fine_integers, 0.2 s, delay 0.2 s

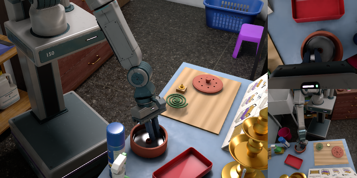R 698 24 727, 36 0 -93, 0 -100 0, 13. Camera 1251 -527 1539, -60 50 -62, 64 77 0
69823,2449,72675,30863,-71,5821,1276

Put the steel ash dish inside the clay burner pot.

69688,2707,77799,30887,-55,5808,1255
